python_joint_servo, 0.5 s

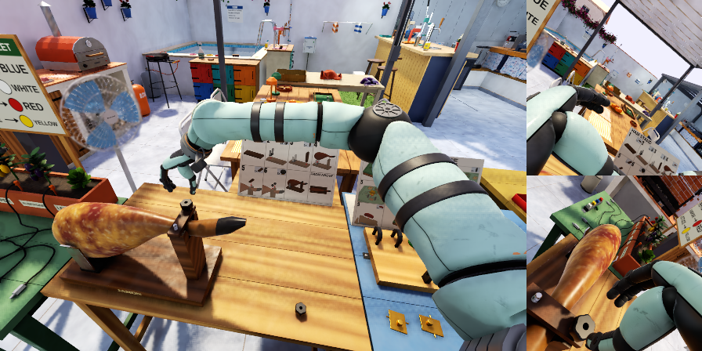R joints 97 42 -82 82 114 -57 19, 549 1 332, 0 0 -100, 56 83 0, 42, tips 13 12 104, 18 67 105, 4 67 106. L joints 71 81 -74 73 -149 -58 0, 570 307 458, -7 -100 -6, -100 7 -6, 81, tips 12 18 99, 18 -97 100, 4 -98 101. Torso joints 331. Base. Head -21 34. Camera 101 -30 676, 75 -30 -59, -36 -93 2
right.servo_j([1.695, 0.735, -1.430, 1.431, 1.996, -0.992, 0.336])
right.gripper.move(0.042)
right.move_thumb(0.013, 0.012, 0.104)
right.move_index(0.018, 0.067, 0.105)
right.move_middle(0.004, 0.067, 0.106)
left.servo_j([1.245, 1.411, -1.295, 1.277, -2.602, -1.018, 0.006])
left.gripper.move(0.081)
left.move_thumb(0.012, 0.018, 0.099)
left.move_index(0.018, -0.097, 0.100)
left.move_middle(0.004, -0.098, 0.101)
torso.move(0.331)
base.move(0.000, 0.000, 0.000)
head.move(-0.367, 0.592)

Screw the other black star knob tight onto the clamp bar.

right.servo_j([1.674, 0.806, -1.413, 1.524, 2.006, -0.995, 0.306])
right.move_middle(0.004, 0.067, 0.105)
left.servo_j([1.246, 1.413, -1.295, 1.281, -2.603, -1.014, 0.005])
left.move_index(0.018, -0.098, 0.099)
left.move_middle(0.003, -0.098, 0.101)
head.move(-0.368, 0.594)
